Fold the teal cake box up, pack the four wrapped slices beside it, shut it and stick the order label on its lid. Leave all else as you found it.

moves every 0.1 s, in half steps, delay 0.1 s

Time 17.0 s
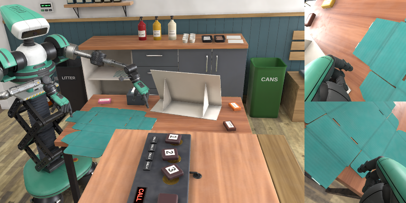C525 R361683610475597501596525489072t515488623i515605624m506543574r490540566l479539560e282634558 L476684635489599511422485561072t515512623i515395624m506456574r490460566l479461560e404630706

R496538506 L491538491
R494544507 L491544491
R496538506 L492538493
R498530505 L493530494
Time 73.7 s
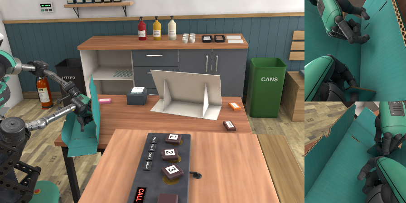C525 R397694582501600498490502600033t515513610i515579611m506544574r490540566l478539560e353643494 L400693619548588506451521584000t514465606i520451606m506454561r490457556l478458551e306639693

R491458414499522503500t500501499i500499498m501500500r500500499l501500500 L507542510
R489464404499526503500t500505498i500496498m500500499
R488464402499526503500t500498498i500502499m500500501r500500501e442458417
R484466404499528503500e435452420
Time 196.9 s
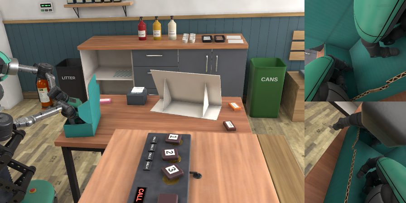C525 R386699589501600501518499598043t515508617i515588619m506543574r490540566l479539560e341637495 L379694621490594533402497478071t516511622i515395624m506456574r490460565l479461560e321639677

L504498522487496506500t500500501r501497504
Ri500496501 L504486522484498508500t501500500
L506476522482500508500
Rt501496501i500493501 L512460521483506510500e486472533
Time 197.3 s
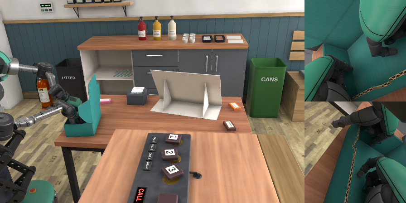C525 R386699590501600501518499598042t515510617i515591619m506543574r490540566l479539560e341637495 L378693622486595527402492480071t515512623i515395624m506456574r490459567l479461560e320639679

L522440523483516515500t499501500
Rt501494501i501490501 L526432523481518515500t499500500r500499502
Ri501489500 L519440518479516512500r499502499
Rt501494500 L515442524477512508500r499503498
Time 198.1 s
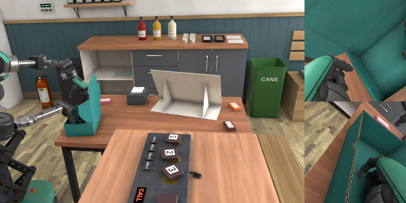C525 R386699591502600501518498598042t515510616i514590619m506543574r490540566l479539560e341637495 L384669635474597503404474506071t515512623i515395624m506456574r490460567l479461560e312628691

Ri502485501 L550464594485518511500
Ri502484501 L560470578490518511500e519480489
Rt501496501 L574478545493516510500e548480465
Rt500497501i502483501 L571486507498512505500
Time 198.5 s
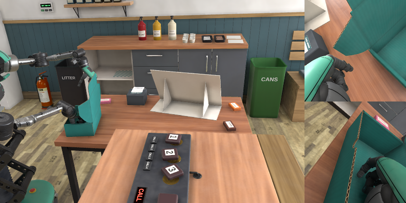C525 R386699591502600502518498598042t515509616i515590619m506543574r490540566l479539560e341637495 L394662653466594497408468521071t515512623i515395624m506456574r490460566l479461560e311624693

Ri502483500 L552494470502506504500
Ri502482500 L527498453503504501500
Rt500498500 L502500457
Rt499500500 L481502469500506496500
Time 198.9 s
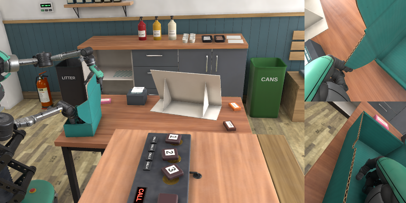C525 R386699590502600501518498598039t515508616i516580619m506543574r490540566l479539560e341637495 L403660649464593498409466525071t515512623i514396624m506456574r490460566l479461560e321622684

Rt500501500i501495501 L466504483498512492500
Rt499502500i500501502 L456504491497516488500
Ri500506503 L452506491495520485500i502498500
Rt500501500i499509503 L453506484494524483500
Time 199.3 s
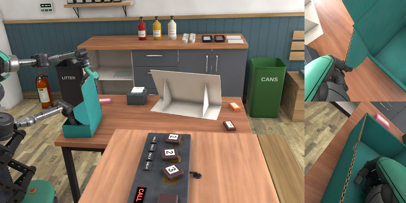C525 R386700589501600500518500598034t515509616i517571617m506543574r490540566l479539560e341637495 L396661646470595499410472533071t515512623i514395624m506456574r490460566l479461560e316624689

Ri499512503 L461506478492524484500i502499500
Rt499501501i498515504 L472508473493522485500i502500500
Ri499517504 L484510470494520487500
Rt498500501i498520504 L495510465492522486500i502501501
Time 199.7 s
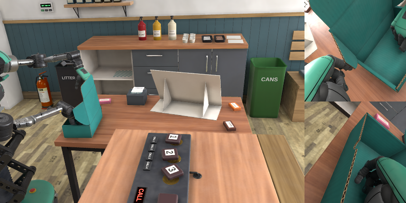C525 R386700589501600501518499598034t514510615i516573617m506543574r490540566l479539560e341637494 L388662641482598499414484548072t515512623i515393623m506456574r490460566l479461560e307627696

Ri498522503 L507512457489524485500i501501501
Rt497499500i498524503 L505514463492524486500e497508499
Rt497498500i499527502 L491518480496522491500
Rt496497500i498528502 L471520498500520496500
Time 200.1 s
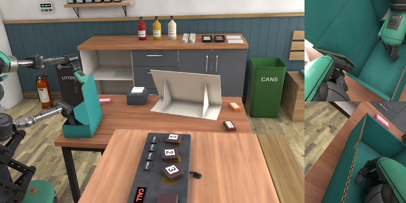C525 R386699589501600501518499598033t513511616i516575618m506543574r490540566l479539560e340637494 L388664633491600496422496563071t515512623i515396624m506456574r490460566l479461560e306629696

Ri498529501 L456522509503520497500i501497499
Rt498497500i498530501 L459518512504516498500
Ri498530500 L482510508502508499500i499498499
Ri498529500 L500506504
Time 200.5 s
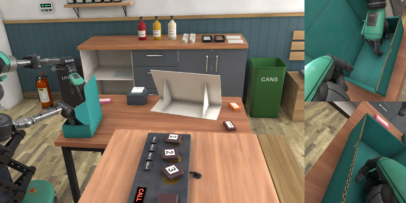C525 R386699588501600502518498598038t510509615i516581618m506543574r490540566l479539560e340637494 L379667633494600499431496572071t515512623i516396624m506456574r490460566l479461560e299629699

Rt502499501i498526499
Rt503499501
Rt504500501i499515499
Rt505501501i501501500
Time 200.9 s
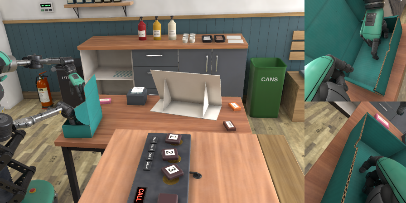C525 R386700588501600500518499598051t511508615i514606617m506543574r490540566l479539560e340637494 L379667634494600499431497572070t515512623i515397625m506456574r490460566l479461560e298629700

Ri501495502 L506502504
Rt506501501i501491502
Rt505501501i501486503
Ri501483503
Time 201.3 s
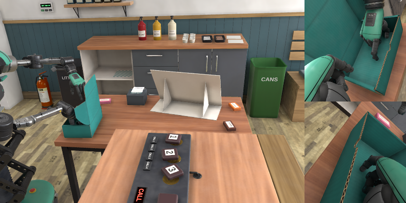C525 R386700589501600500518500598051t513508615i514606617m506543574r490540566l479539560e341637494 L379667634494600499431496572070t515512623i515397625m506456574r490460566l479461560e298629700

Rt502501501i502480503
Rt500501501i502478502
Rt501500501i503476502
Rt495501501i503475502
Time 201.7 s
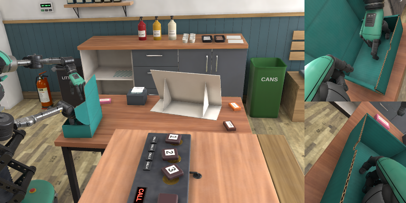C525 R386700590501600501518499598047t515509616i513599618m506543574r490540566l479539560e341637495 L379667634494600499431497572070t515512623i515397625m506456574r490460566l479461560e298629700

Ri503475501
Ri503477500
Rt496501500i504479500
Rt498500500i503481500
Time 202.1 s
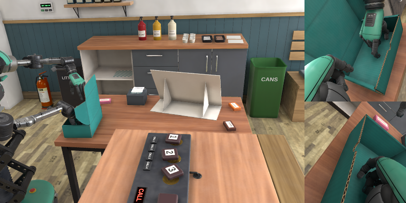C525 R386699590502600502518498598040t512510616i514586619m506543574r490540566l479539560e341637495 L379667634494600499431497572070t515512623i515397625m506456574r490460566l479461560e298629700

R497530488t500499501i503485503 L505502502501502502500t500492502i499503501
R497510495t502493506i502493509 L508506518500508500500t500490502i499505501
R496488502t502493507i502497509 L509508533499514498500t500491501i500505501
R496476511t501492506i501500506 L510510542501516497500t500495500i500504500
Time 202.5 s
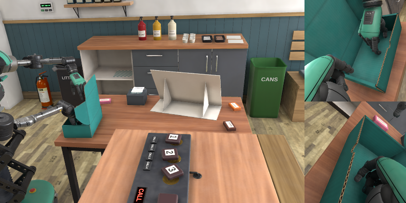C525 R386698590501600501518499598040t512506620i516579625m506543574r490540566l479539560e341637495 L380668637494600499434497575061t515505625i515401626m506456574r490460566l479461560e298629700

R496466520t503496503i501505502 L509508538502516499500t500498500i500504500
R497438521t504497501i499512499 L506508537500516500500t500496501i500505501
R491420515t503498501i498513498 L503508536499516498500t500485501i500515501m500500498r500500497l500499498
R482422508t500498500i498510497 L505508535499514498500t500498500i500501500m500501500r500500499l500499500
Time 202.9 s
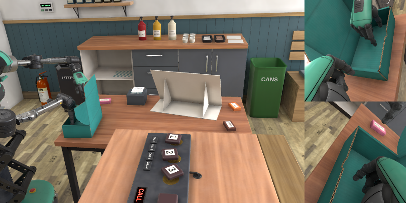C525 R385688594500600499518501598049t516501624i517586628m506543574r490540566l479539560e343634496 L381670645495600500443497582054t515500625i515406626m506456574r490460566l479461560e297629700

R472438502i499506498e503468488 L506508537502514499500t500491500i500508500m500500499r500500498l500500499
R466454494t499500500 L507510539502516499500t500508499i500492499m500500501r500500502l500500501
R467466480 L507510539499516498500m500500501r500500501
R470472450 L505506524499510498500i500493499
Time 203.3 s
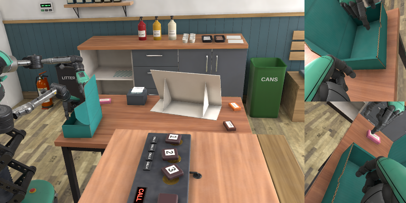C525 R379676593500600499518501598055t515499624i515594625m506543574r490540566l479539560e343628494 L383671653496600501453498588046t515495625i515410626m506456573r490460565l479461559e297629700

R477470420500502500500
R487464405504506498500 L500500500
R497456402508512494500
R508446413513522490500
